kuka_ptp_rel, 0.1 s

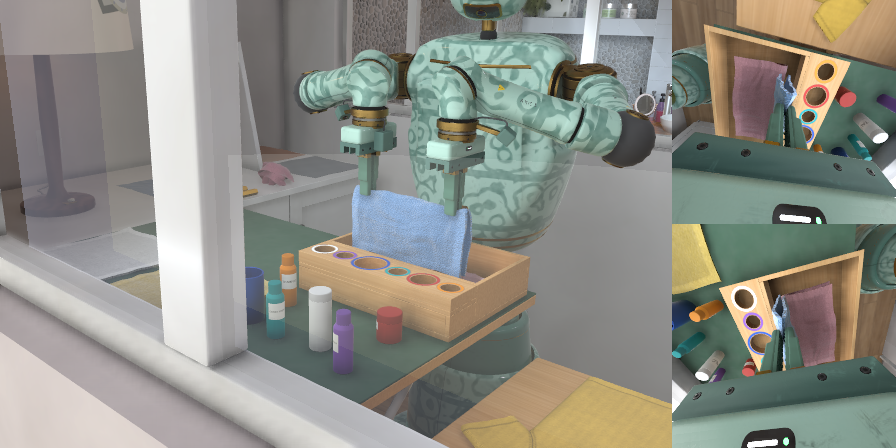R joints 92 5 -76 77 129 -129 27, 495 15 192, 0 0 -100, -100 0 0, 6. L joints 85 39 -66 98 136 -138 19, 493 204 191, -1 0 -100, 100 -1 -1, 4. Torso joints 346. Base. Camera 1484 823 517, -71 -64 -30, -67 74 1

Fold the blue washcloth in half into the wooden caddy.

R: PTP_REL {A1 -0.68, A2 -0.30, A3 0.13, A4 -0.75, A5 -1.09, A6 0.34, A7 -0.84}
R: GRIP(7.1)
L: PTP_REL {A1 -0.98, A2 -0.34, A3 0.42, A4 -0.57, A5 -1.28, A6 0.33, A7 -0.84}
L: GRIP(0.0)
